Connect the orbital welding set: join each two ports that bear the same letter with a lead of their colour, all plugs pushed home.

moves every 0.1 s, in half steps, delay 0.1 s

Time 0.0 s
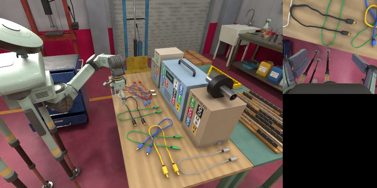C535 R467640437500600500550500413120e417610506

hold
B503502500
B509506500
B518513500
B528520500
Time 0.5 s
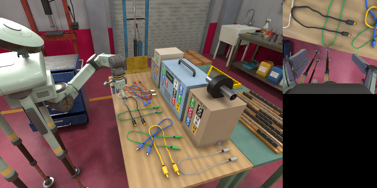C535 R469640440500600500550500413120e419609510

B537526500
B544531500
B549535500
B553538500
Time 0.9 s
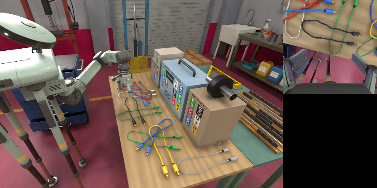C535 R478640460500600500550500413120e428609529

B555539501
B556540501
B556540500
B554538500
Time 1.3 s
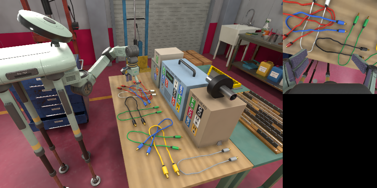C535 R490640486500600500550500413120e440610555

B549534500
B543530500
B535525500
B528520500
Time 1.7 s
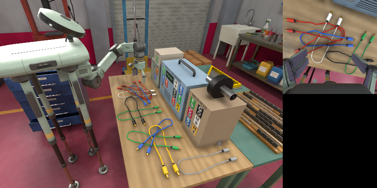C535 R500640507500600500550500413120e450610576

B519514500
B509507500
hold
hold
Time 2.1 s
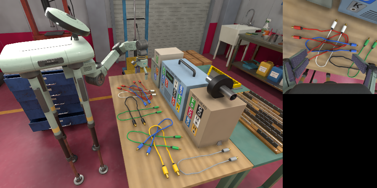C535 R502640513500600500550500413120e452610582

hold
hold
hold
hold
R504508491501514498460
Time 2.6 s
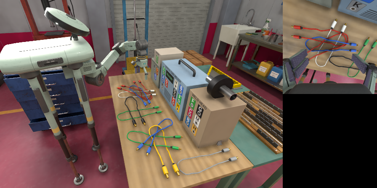C535 R502640512500600500550500413120e452610581

R509516481503530495460
R515524469502546493460e514496490
R515530463502556491460e514496490
R516532459501564489460e527516491
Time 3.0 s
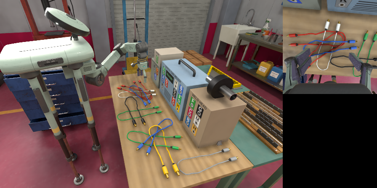C535 R505645507505600501522500402099e456610579

R517536456501568489460
R520536457499568488460e527528493
R520536457497568488460e515518496
R520536457495570489463e516526498
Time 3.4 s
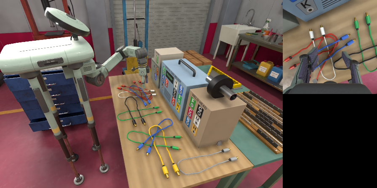C535 R509652498512599496473500404062e462615578

R520536457495570489500e528546495
R522536457493570489500e530558496
R520538457494568491500
R519544462492564492500
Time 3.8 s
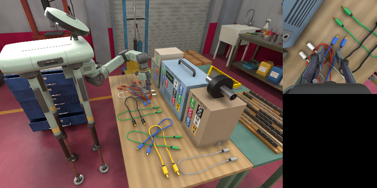C535 R513660489515598485430500429034e468626577

R518548466492556494500e527580491
R513546478495538495500e519572493
R505540488497520497500e507542496
R501524496
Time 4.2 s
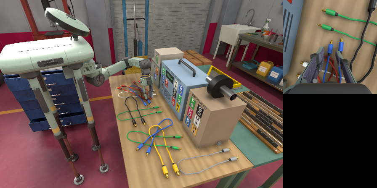C535 R516670484512597477412500453034e471639575

hold
hold
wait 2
R510498485510498506500
R519498472518496512500
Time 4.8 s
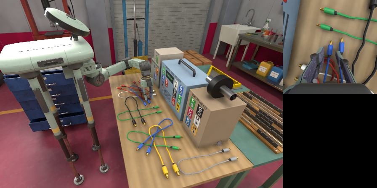C535 R516671484512597478412500453034e473638574

R522510467520496511500
R517524477517498508500
R504526499510498506500
R492522517
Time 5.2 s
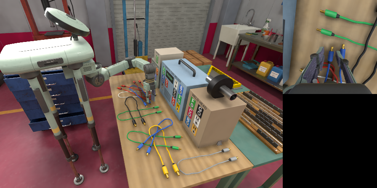C535 R520674478505599491413500451034e481633565

R484514527500500500500
R484508527
R491504515
R497502505
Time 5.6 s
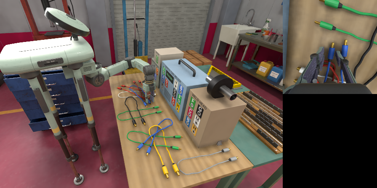C535 R517676483505599491413500451034e477635569

hold
R500500500500500500465
hold
hold
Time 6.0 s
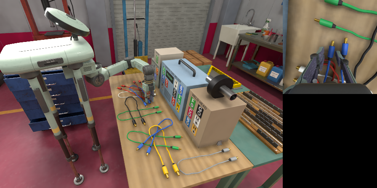C535 R517676483505599491413500451030e477635569

hold
hold
hold
hold
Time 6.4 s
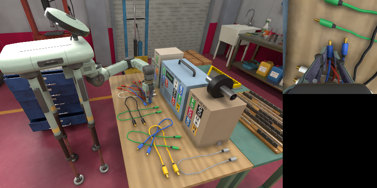C535 R517676483505599491413500451017e477635569

hold
hold
hold
R501480504500498500500
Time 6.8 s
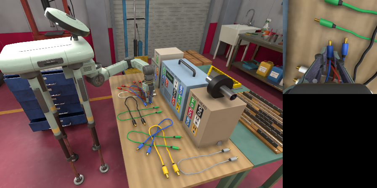C535 R517676483505599491413500451016e477635569

R499460513500492500500
R499456542498476499500
R499466573497460497500
R499478598495446495500
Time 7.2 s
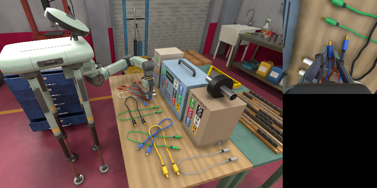C535 R517669491508599490422500438016e472631574

R497486604495442495500
R498490608497438495500
R497490606497440495500
R497490606498440494500
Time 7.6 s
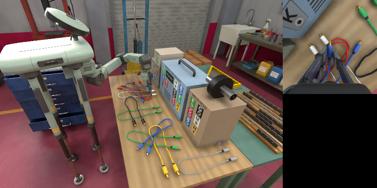C535 R516666513516598492455500411016e454632587

R498490610498438494500
R498488608500438494500
R497490606500438494500
R502490601502442493500
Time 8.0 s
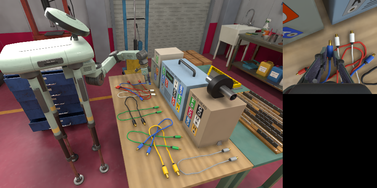C535 R516664536523597499499500400016e437631593

R507494587503450495500e459496511
R517498562501466498500
R522502537501482498500
R517502516
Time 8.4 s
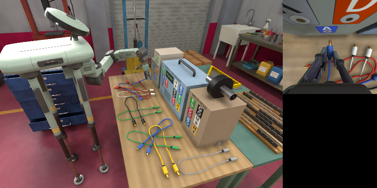C535 R519663550525597506525500403016e432630595

hold
R500500500500500500500
hold
hold
R511498501500498500500
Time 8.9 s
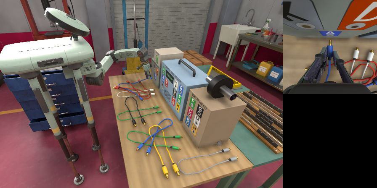C535 R519664550525597507525500403016e432630595

R522498505500496500500
R529498507
R528500505
R526500505501500496500
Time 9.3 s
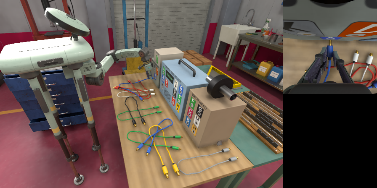C535 R524663551524597507527500404016e436630594

R529500507500500494500
R534502510502500491500
R536500509
R536502509
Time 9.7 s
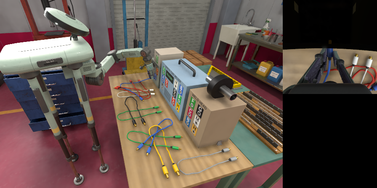C535 R526663552525597507527500404016e438630593

R527500507
R514500505500498494500
R502498501499498496500
R500498500499498498500
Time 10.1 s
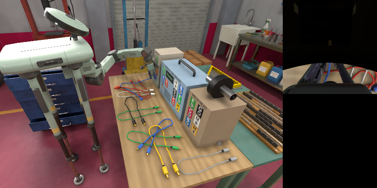C535 R527663552524597507527500404016e438629593

hold
hold
R502498501499500498511
hold
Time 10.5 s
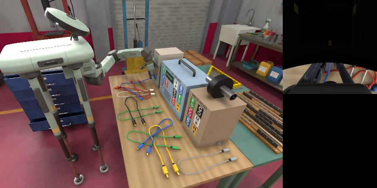C535 R527663552524597507527500404016e438629593

hold
hold
R498498499500498500508
R493478498
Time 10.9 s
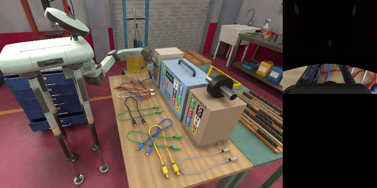C535 R527663552525597507527500404031e438629593

R487458497500496500500
R471454499500476500500
R455466504500454500500e465436495
R439484506500440500500e451434496
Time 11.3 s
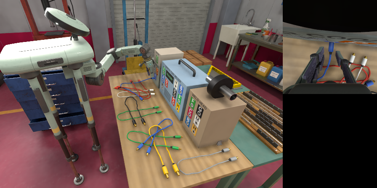C535 R521655552523597511543500410035e434621592

R430496508500432500500
R426506511501428502500
R426508511501428502500
R425510512500428500500
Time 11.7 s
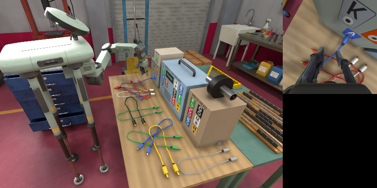C535 R506655554515597521581500442035e424612592

R426510511500430500500
R428510511498430501500
R429510513499428502500
R429512513499426502500
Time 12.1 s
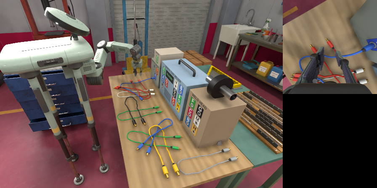C535 R491658556503597526599500489035e414607591

R435518511501430502500e464494497
R449538510500434500500e474508503
R467554507500444500500
R482554503500464500500
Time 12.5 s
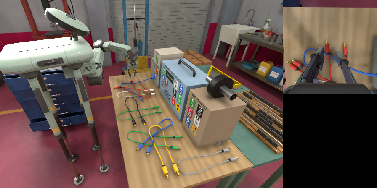C535 R480665558491597524594500535035e408607591

R492544500
R498524501
R502508499500500500500
R502500499
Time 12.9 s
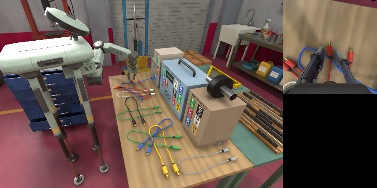C535 R479671559490597524591500541035e409609591

hold
hold
R492498517496500499500
R485498531491502498500
R485512531491502496500
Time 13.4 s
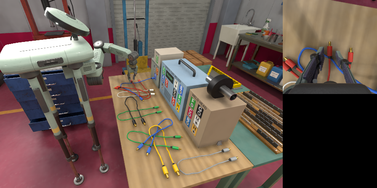C535 R478670561490597522591500541035e404611592

R491528521495502497500
R501530498
R509520479
R511510472500500500500
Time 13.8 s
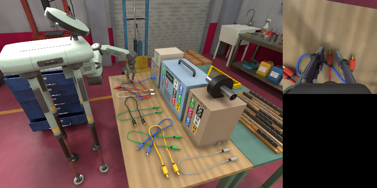C535 R477675563492598519592500540035e403614593

R510506475
R506506484
hold
R501504498
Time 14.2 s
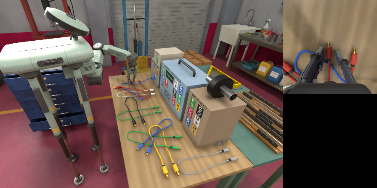C535 R479676559491598519592501540035e406614593

R501504498499500498465
hold
hold
hold
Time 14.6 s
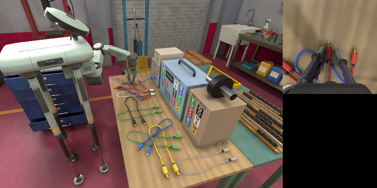C535 R479676558492598518592500539022e406614593

hold
hold
hold
hold
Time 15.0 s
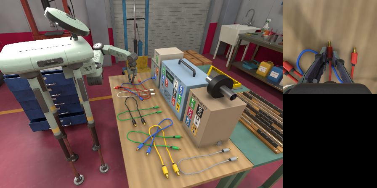C535 R479676558492598518592500539017e406614593

hold
hold
hold
hold
R502482501500502500500
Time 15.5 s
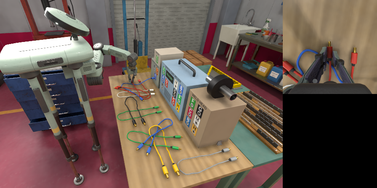C535 R479676558492598518592500539016e406614593

R502458501500508500500
R502432499500526500500
R507422496502546499500
R520432490502560499500
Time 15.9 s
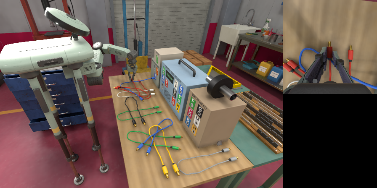C535 R479666558495598519596500527016e405611592

R537448482501568502500
R552462476501570502500
R559470474502570499500
R565474470501570498500
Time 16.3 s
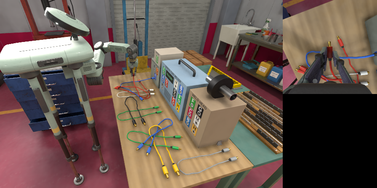C535 R488656555504598521598501480016e414612593

R566474470499572498500e548498495
R565476470500570500500e541482489
R565474470502570499500e544492493
R565476472501568498500e549512497
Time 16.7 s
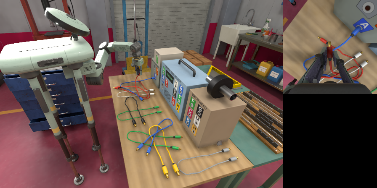C535 R501650548513598517576501435016e424611591

R565476472499570498500e553522498
R566478476499566498500e553522496
R565480479499560498500e552516492
R557488487499542498500
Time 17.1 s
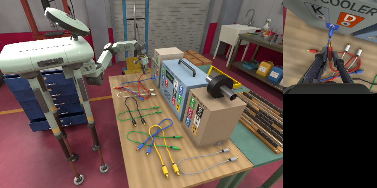C535 R515645543521597508537500407016e436615590

R543496497499524498500
R523500500
R506500500
R500500500502500499500
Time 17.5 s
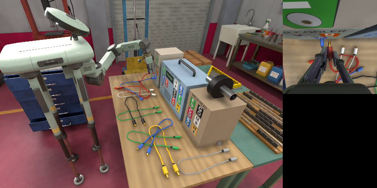C535 R523645542523597504522499402016e440616589

hold
hold
hold
R509498504
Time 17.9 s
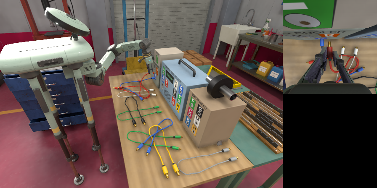C535 R522645542523597505522500402016e440615589

R520496505
R526498505
R522500505
R514500505
